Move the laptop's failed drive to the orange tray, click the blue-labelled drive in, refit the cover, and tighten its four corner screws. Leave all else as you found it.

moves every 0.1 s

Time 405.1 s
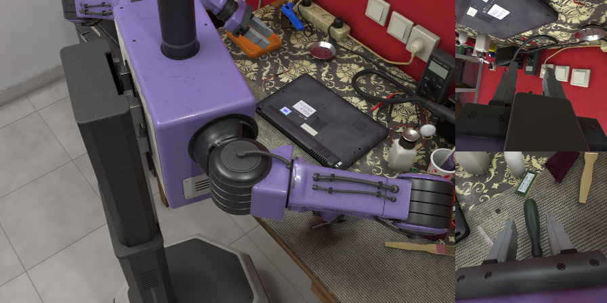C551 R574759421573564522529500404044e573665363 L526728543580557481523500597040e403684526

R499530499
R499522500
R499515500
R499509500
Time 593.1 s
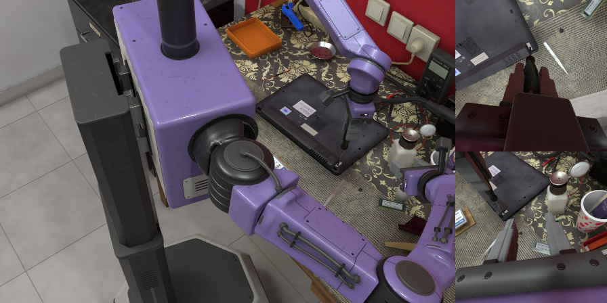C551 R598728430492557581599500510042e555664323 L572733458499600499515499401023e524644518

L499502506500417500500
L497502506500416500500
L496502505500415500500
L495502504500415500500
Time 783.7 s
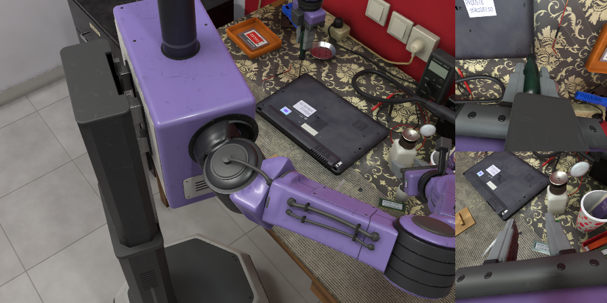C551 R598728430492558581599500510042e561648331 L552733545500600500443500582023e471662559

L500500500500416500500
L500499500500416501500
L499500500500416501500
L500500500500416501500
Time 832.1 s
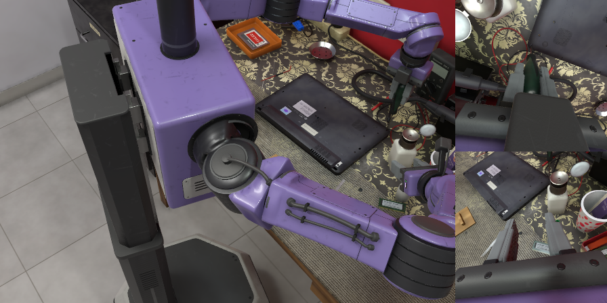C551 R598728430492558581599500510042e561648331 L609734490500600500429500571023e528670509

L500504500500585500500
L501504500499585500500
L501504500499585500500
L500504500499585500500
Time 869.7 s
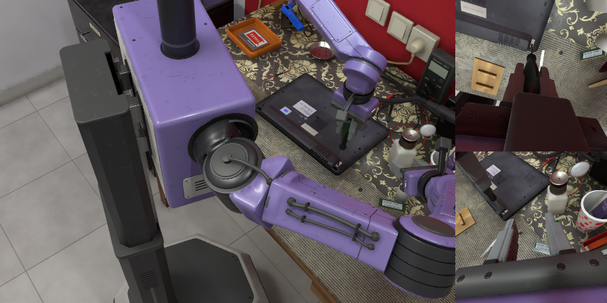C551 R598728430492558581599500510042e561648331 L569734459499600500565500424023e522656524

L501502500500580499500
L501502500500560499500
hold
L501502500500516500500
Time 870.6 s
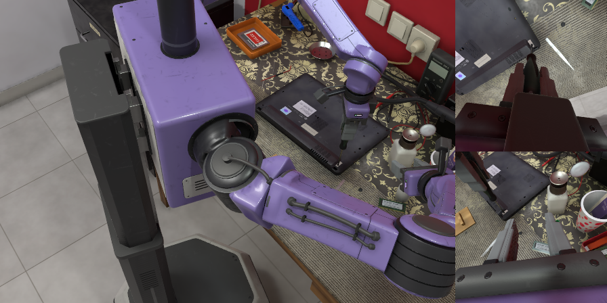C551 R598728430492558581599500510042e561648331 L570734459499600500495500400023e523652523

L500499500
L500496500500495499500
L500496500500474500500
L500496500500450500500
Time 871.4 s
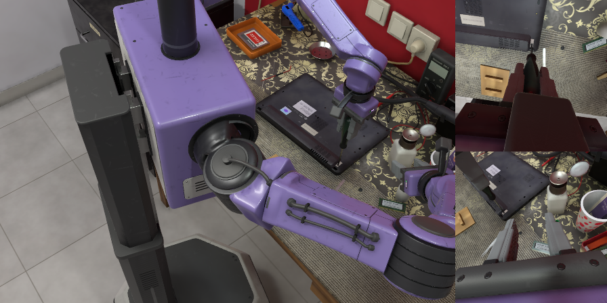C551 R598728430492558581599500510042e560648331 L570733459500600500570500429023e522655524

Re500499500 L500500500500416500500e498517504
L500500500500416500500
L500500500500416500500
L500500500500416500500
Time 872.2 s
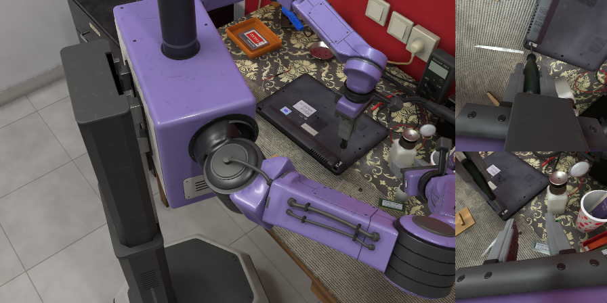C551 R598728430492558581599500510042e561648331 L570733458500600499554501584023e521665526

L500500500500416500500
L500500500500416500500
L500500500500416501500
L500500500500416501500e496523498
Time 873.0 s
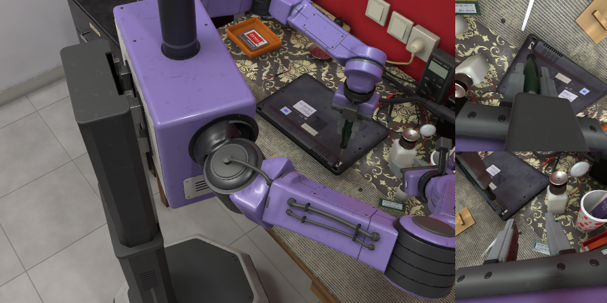C551 R598728430492558581599500510042e561648331 L570733459500600499406501535023e518679525

L500500500500416501500
L500500500500416501500
L499500500500416501500e494525490
L499500501500420501500
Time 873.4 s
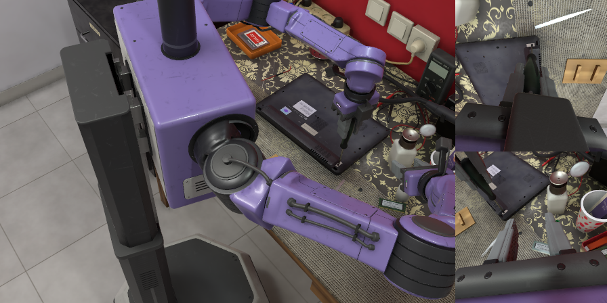C551 R598728430492558581599500510042e561648331 L570733459500600499414500449023e517685523

L499500501500440501500
hold
hold
L500500500500495500500
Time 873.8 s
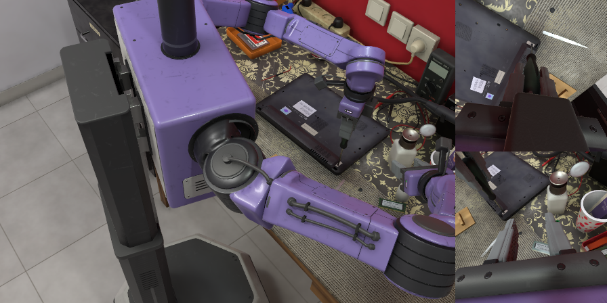C551 R598728430492558581599500510042e561648331 L570733459500600499451499413023e515690521

hold
hold
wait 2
L499501500
L499503500
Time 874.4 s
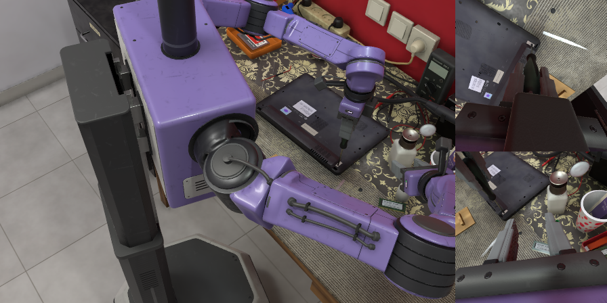C551 R598728430492558581599500510042e561648331 L570733459500600499452499412023e515690521

L500504500500504500500
L500504500500524500500
L501503500500549500500
L501502500500569499500
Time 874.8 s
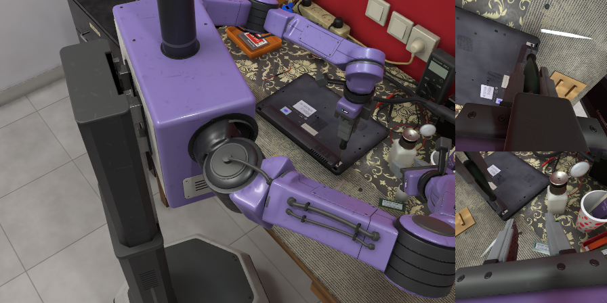C551 R598728430492558581599500510042e561648331 L570734459499600499436499423023e515689522

L501503500500579499500
L501503499500583499500
L500504500500584499500
L500504500500584499500
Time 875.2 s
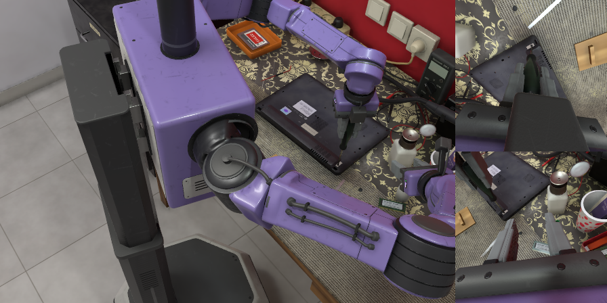C551 R598728430492558581599500510042e561648331 L570734458500600499400499497023e518682524

L500504500500584499500
L500504500501584499500e505479503
L500504500501585499500e505481501
L500504500501585499500
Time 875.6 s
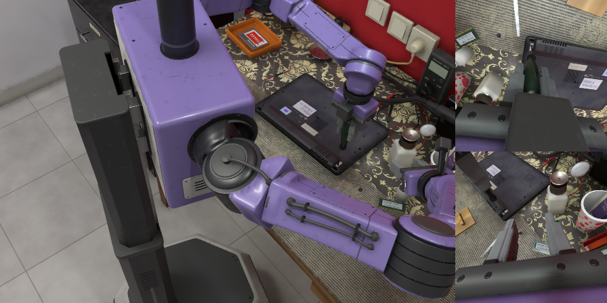C551 R598728430492558581599500510042e561648331 L570734458499600499444500583023e519675525

L501504500500585499500
L501504500500585499500
L500504501500585499500
L500504501500585499500
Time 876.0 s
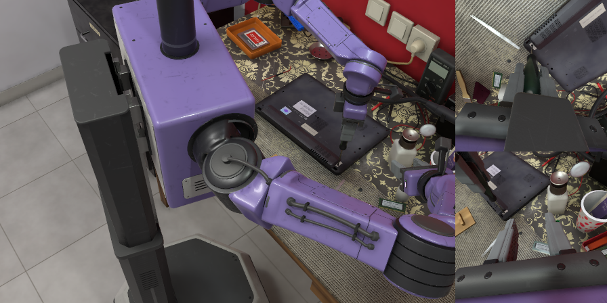C551 R598728430492558581599500510042e561648331 L569734458500600500530500595023e521668525

L500504501500585499500e502485500
L500504501500585500500
L500504501500585500500
L500504501500585500500
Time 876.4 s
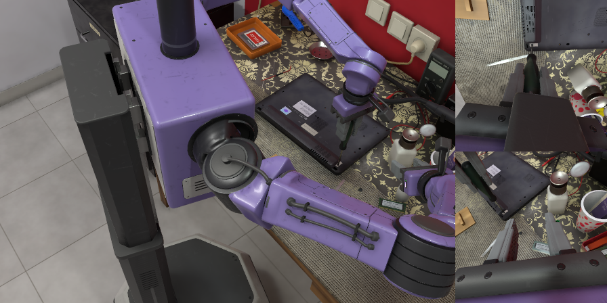C551 R598728430492558581599500510042e561648331 L569734458500600500593500537023e521663525

L500504501500585500500
L500504502500585500500
L500504502500585500500
L500504502500585500500e501490498
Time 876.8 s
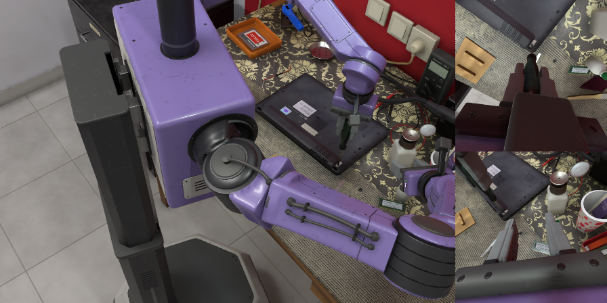C551 R598728430492558581599500510042e561648331 L569734458500600500587500450023e522657524

L501504501500585500500
L501504501500585500500
L501504501500581500500
L501504500500561500500
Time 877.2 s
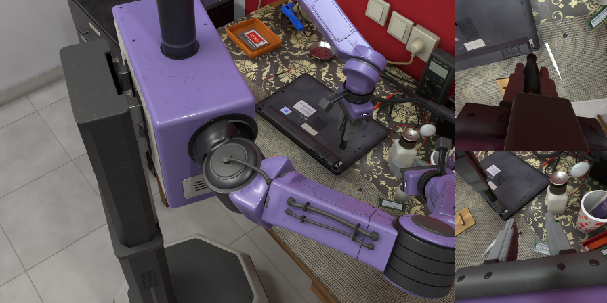C551 R598728430492558581599500510042e561648331 L570734459500600500518500402023e522653523

L500504500
hold
hold
hold
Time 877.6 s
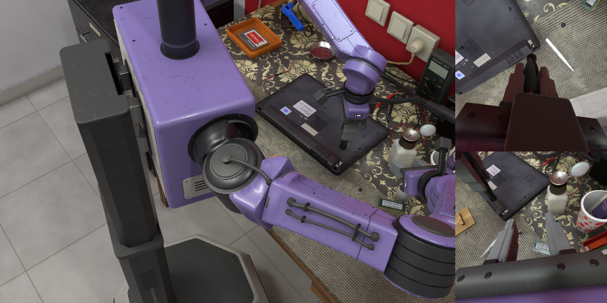C551 R598728430492558581599500510042e561648331 L570734459500600500497500400023e523652523

hold
hold
hold
hold
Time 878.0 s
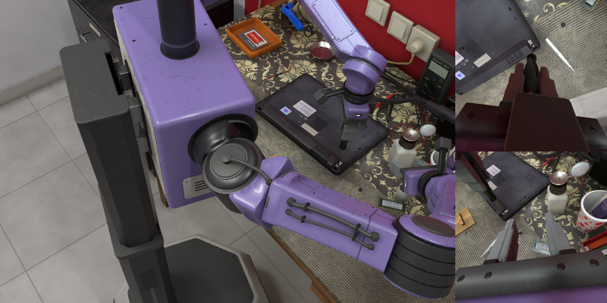C551 R598728430492558581599500510042e561648331 L570734459500600500496500400023e523652523

L500499500
L500492500
L498471495499500500500
L496451491498495499500
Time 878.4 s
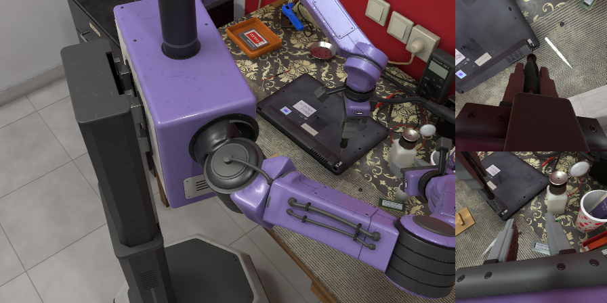C551 R598728430491558581599500510042e561648331 L570730458500600499496499400023e522651523

L490453496491477498500
L486467504483455497500
L483485512476438499500
L482495516471430501500e451536560
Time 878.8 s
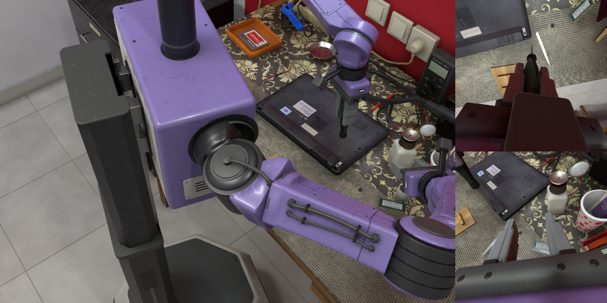C551 R598728429492557581599500510042e561648331 L566720458505599487531486406023e516649532

Re500500500 L482501516467428506500e445544556
L481504513465429511500e440546550
L481506510462431516500
R496500501501499499500 L482507507460433521500
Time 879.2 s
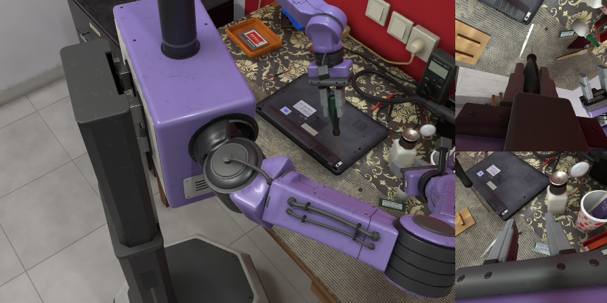C551 R598728430492558581599500510042e561648331 L560721463519589458590467471023e498662549

R478498510505496496500 L482510506458436525500
R456495520509492492500 L483511505456439530500
R439493528512490489500 L484513503455443534500
R430491531514488487500 L485514501453446537500
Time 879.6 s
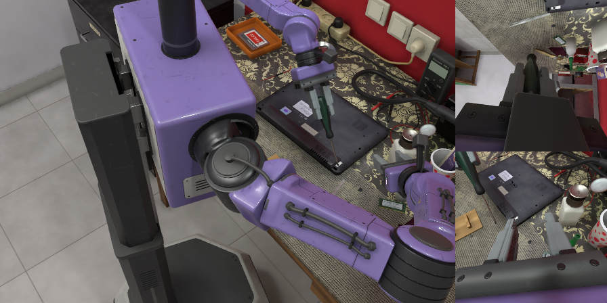C551 R586727436489551585598491518042e559651328 L555724464529571435591501542023e480673556

R427491532515488486500 L486516499451451541500
R426491532515488486500 L487517498449455544500
R426491532516489486500 L489519497448460547500e465530495
R430491530515491486500 L491519497450466546500
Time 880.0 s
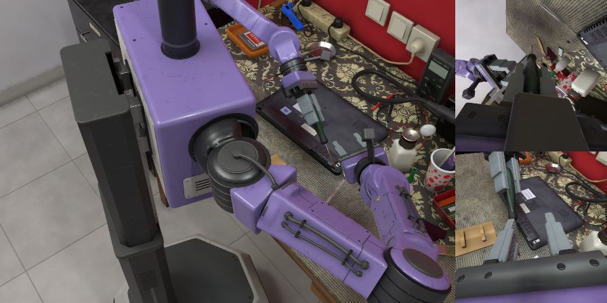C551 R566725444486541590593475526042e557659325 L551729463536549420555558560023e467680556

R448493522512493490500 L494515498462476535500
R470495512
hold
R497499501
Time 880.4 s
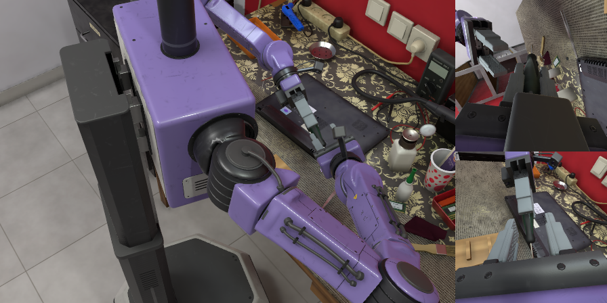C551 R553723450483533593589464529042e555667324 L550732462541533415522587544023e462687554

hold
hold
R498512512
R497524523
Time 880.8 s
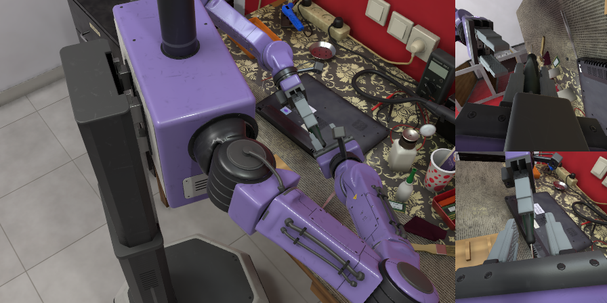C551 R552724451483532593589464529042e556668324 L549732462541533415521587544023e462687554

R496529528
R497526526
R497520519500500499500
R497514514
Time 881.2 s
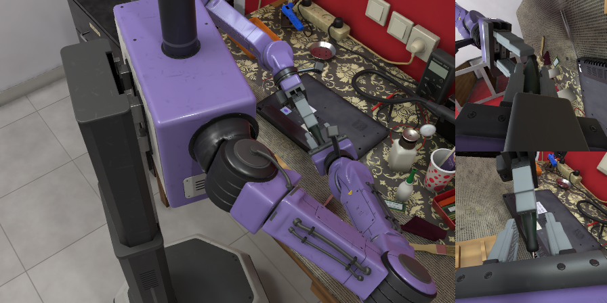C551 R551732459483532593589464529042e559677332 L550733462541533415521587544023e462687554

R498508508
hold
R500502502
R500501501500500500460
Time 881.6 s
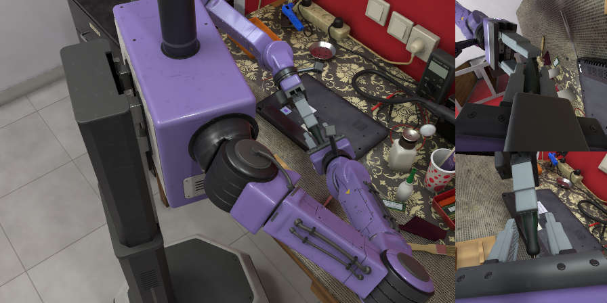C551 R551734460483533593589464529042e560679334 L550732462541533415521587544023e462687554

R500500500500500500460
R500500500500500500460
hold
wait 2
L499500500500500500519
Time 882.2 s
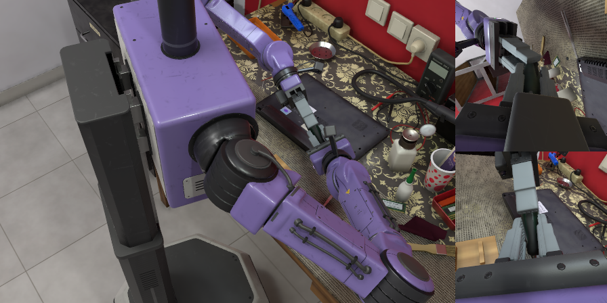C551 R551734461483533593588464529022e560679334 L550732462541533415521587544023e462687554

hold
hold
hold
L499499502
L497497507
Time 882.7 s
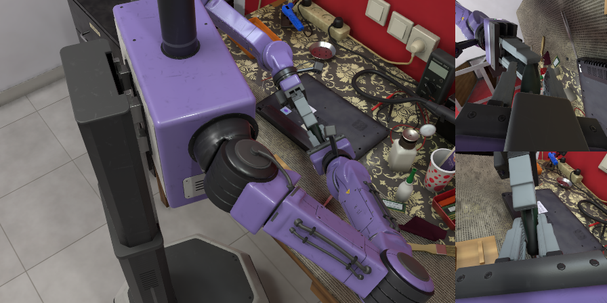C551 R551734461483533593589464529022e560679334 L549732462541533415521587544042e461687554

L493494514
L489491522
L483487534
L477482547
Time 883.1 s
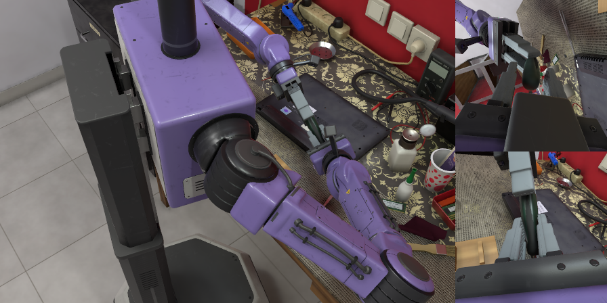C551 R551734461483533593589464529022e560679334 L547730468541533415521587544042e456683556

R505504492495510505500 L470482559503499501500
R515511477486527513500 L465485566509497503500
R525519462479545520500e475504469 L460490569516495506500
R532523451477557523500e471509469 L457495570522495509500
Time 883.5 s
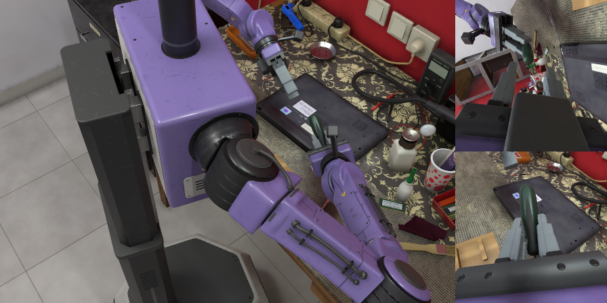C551 R554735458494539592594472518022e556679329 L538726485542538418519585549042e443666558

R538525448481564523500e475516479 L454498571527496510500
R545524451486568521500e484522494 L453499573529497509500e461429478
R544523453492571517500 L453500574531499503500e462433471
R534521451497574512500 L454499574532501496500e462440465
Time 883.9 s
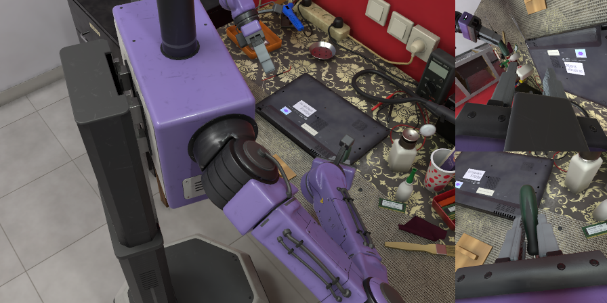C551 R565743443536560571591493459022e550685325 L524725507542562434509570571042e430644552

R522524447500569507500 L455498574533502485500e454453457
R513530444502559502500 L456495574534502473500e441474448
R508538452503542500500 L456493574535500463500e429501439
R504544467502525499500 L456492573535498457500e421531430
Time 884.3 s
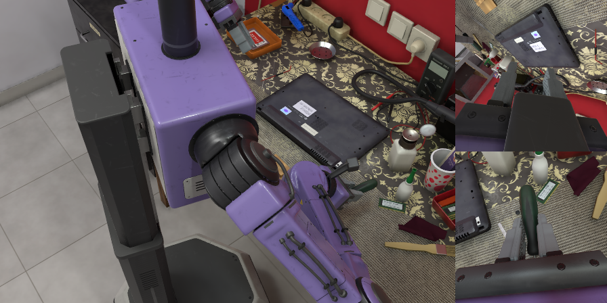C551 R574753425570565530540499408022e548694329 L509724532556572460521534592042e413633538

R503542482 L464493559530497462500
R501534493 L477497537520498475500
R500525498
R501519500 L497501506
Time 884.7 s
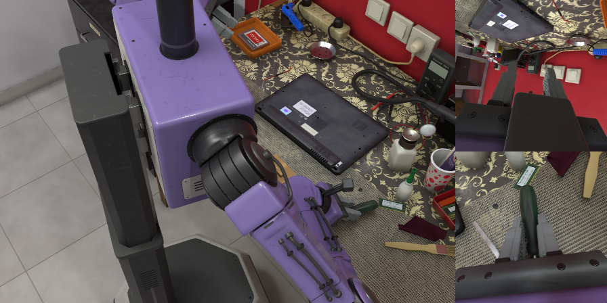C551 R574764421573564523530500405022e546699331 L500722547579558479524502597042e397644522

R501514499
hold
R499503500500500500514
R499501500
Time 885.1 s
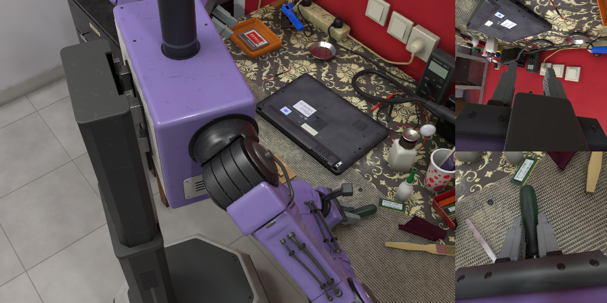C551 R574768421573564523530500405022e546700332 L500722548579558480525500597042e397644521

hold
hold
hold
hold
R500495500
